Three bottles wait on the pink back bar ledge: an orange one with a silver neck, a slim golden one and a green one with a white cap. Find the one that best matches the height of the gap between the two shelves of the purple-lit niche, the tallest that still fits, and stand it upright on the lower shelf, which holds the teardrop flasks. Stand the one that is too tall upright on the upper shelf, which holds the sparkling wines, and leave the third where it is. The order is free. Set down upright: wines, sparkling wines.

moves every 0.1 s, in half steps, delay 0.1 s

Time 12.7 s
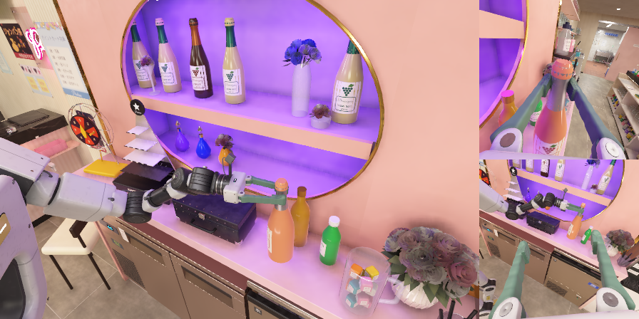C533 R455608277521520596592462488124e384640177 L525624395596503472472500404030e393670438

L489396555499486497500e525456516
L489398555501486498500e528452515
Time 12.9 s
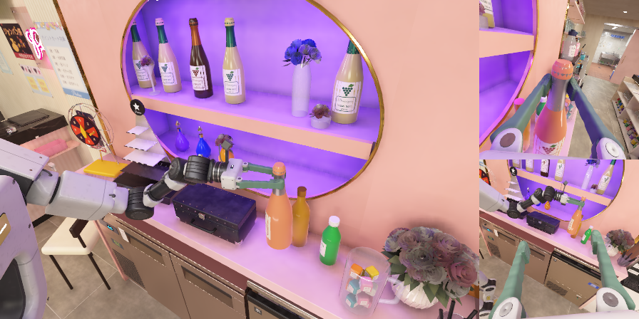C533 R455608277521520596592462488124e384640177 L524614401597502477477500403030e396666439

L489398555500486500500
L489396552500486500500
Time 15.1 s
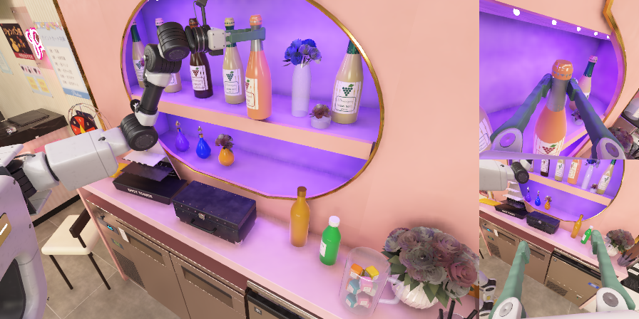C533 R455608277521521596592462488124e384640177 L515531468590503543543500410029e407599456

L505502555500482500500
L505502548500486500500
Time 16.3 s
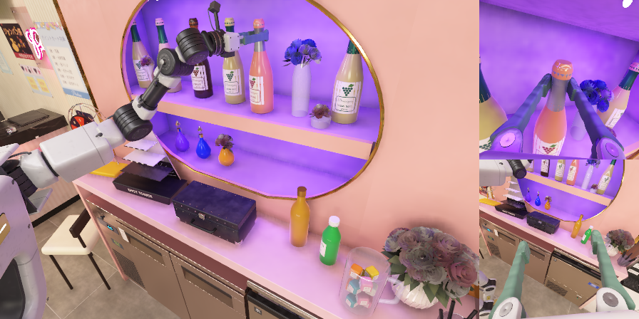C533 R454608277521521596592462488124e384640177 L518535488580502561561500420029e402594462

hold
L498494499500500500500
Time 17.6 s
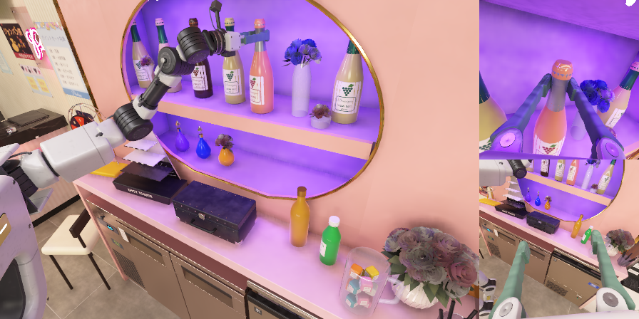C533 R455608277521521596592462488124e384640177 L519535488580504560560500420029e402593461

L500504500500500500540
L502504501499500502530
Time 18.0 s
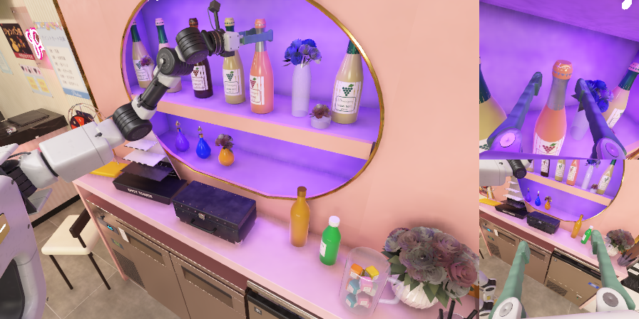C533 R454608277521521596592462488124e384640177 L518535488580503560560499420070e402594461

hold
hold
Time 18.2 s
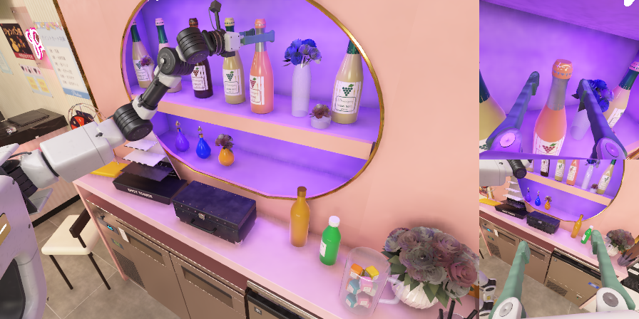C533 R454608277521521596592462488124e384640177 L518535488580503560560500420080e402594461

hold
hold
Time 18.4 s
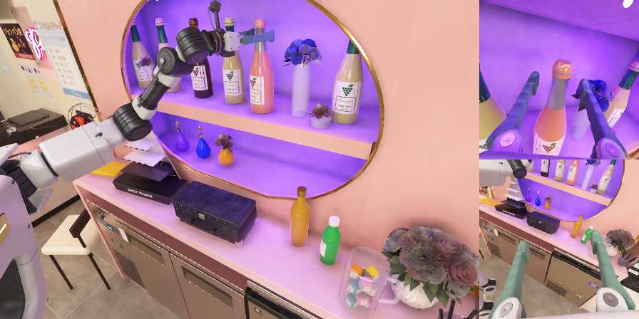C533 R454608277521521596592462488124e384640177 L518535488580503560560500420080e402593461

L482504487
L461508471
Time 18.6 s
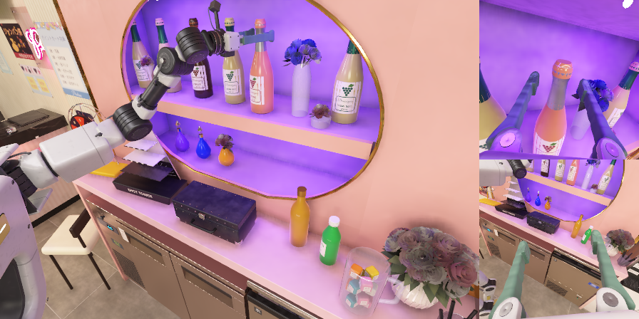C533 R454608277521521596592462488124e384640177 L518535488580503560560500420080e402593461

L445506460
L440504456
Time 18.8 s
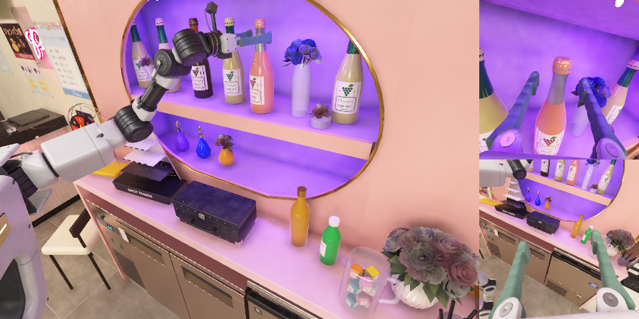C533 R454608277521521596592462488124e384640177 L514536485580503560560500420080e402597463

L453518451
L470540450499498502503
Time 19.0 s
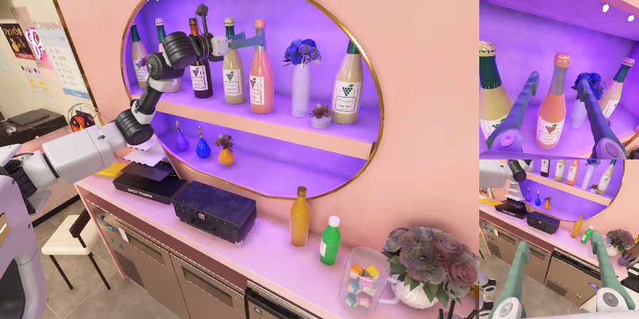C533 R454608277521521596592462488124e384640177 L508537480580503560560500420080e401600464

L489566446498498503500
L500586443498498503506
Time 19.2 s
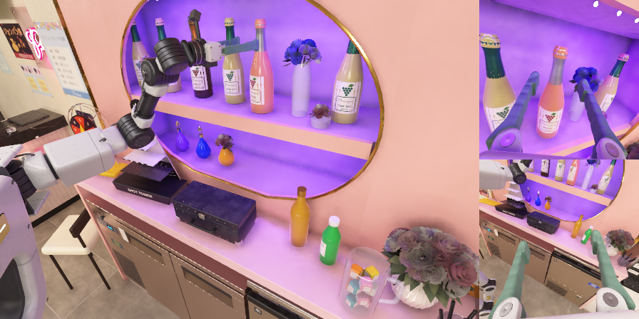C533 R454608277521521596592462488124e384640177 L504540475580503560560500420080e401604465

L509598444497498505500
L514598447497498505503
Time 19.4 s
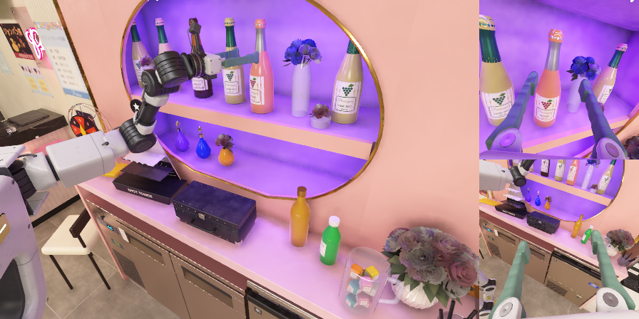C533 R454608277521521596592462488124e384640177 L504549469579504561561500421086e401609465

L519598448
L521598452498498503504
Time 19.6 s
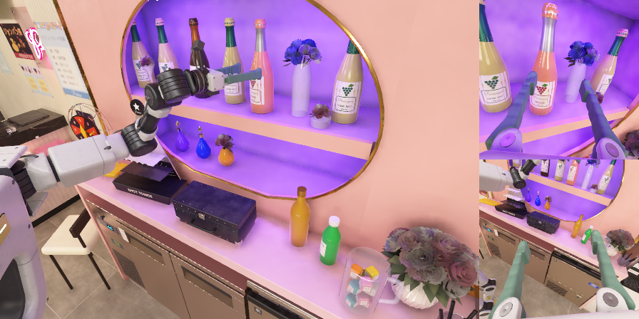C533 R454608277521521596592462488124e384640177 L506560463579506561561500421089e401613465

L521600452497500505500
L521598452495500504503
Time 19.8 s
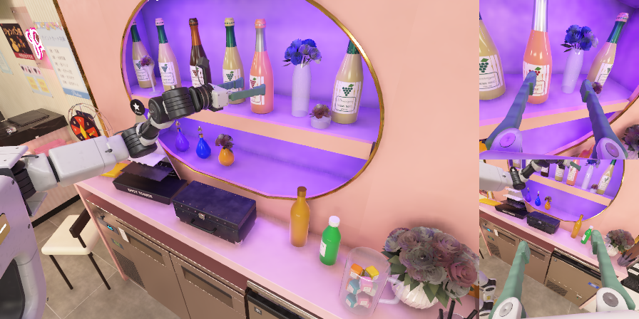C533 R454608277521521596592462488124e384640177 L508570458578507562562500421093e401615465

L519600451497500505500
L519600451497500505504
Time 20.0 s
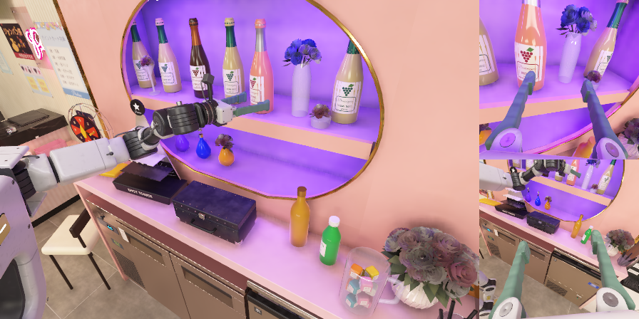C533 R454608277521521596592462488124e384640177 L510581453578509562562500421096e401618465

L517600450497500505500
L516598449497500505504
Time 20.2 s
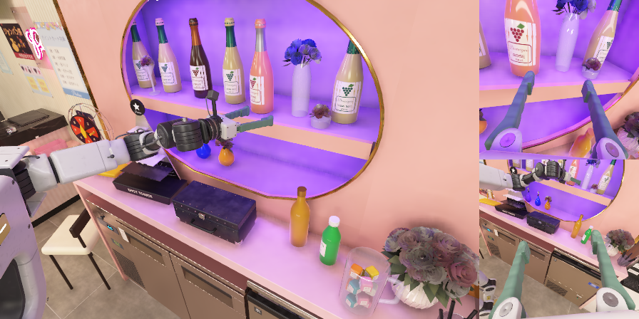C533 R454608277521521596592462488124e384640177 L512592448578511562562500422099e402619464

L514598447497500505500
L514598447
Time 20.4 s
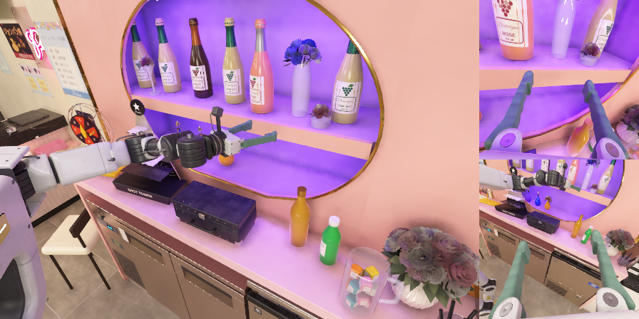C533 R454608277521521596592462488124e384640177 L514602442578513562562500422103e403621462

L512598446496502502500
L511596448495502504500
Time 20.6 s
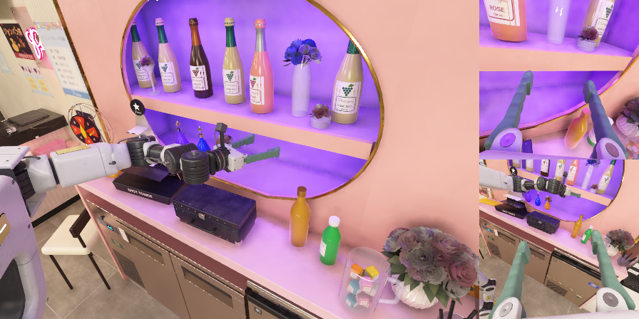C533 R454608277521521596592462488124e384640177 L515613437577514562562500422103e405622459

L510598447
L510598447498500503500
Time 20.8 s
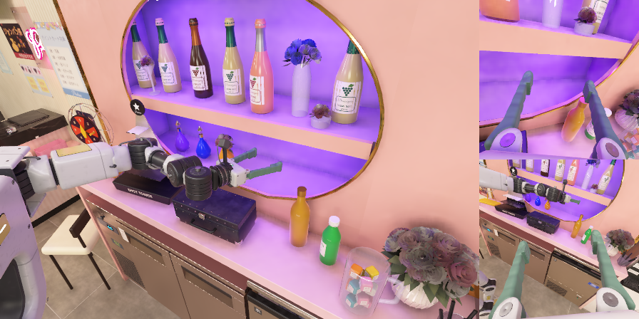C533 R454608277521521596592462488124e384640177 L516623431578516561562500421103e406624456

L511598448498500503500
L514600447498502503500
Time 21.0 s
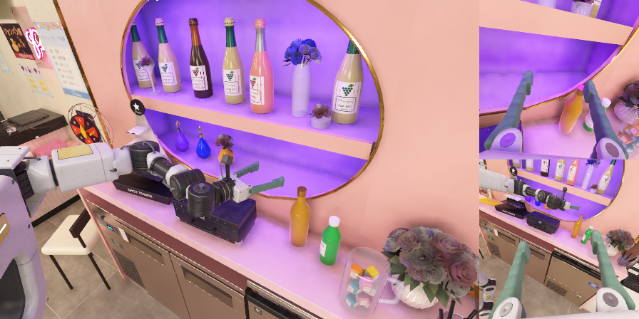C533 R454608277521521596592462488124e384640177 L517634426578517561562500421103e408625452

L515600450498502503500
L516598451498500503500
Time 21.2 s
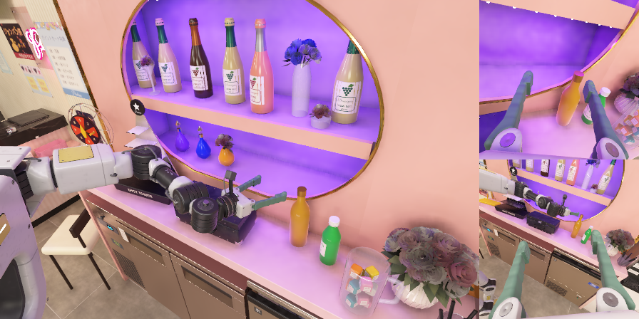C533 R454608277521521596592462488124e384640177 L519644420578518561562500421103e410628448

L519596455498500503500
L519588462e510536447
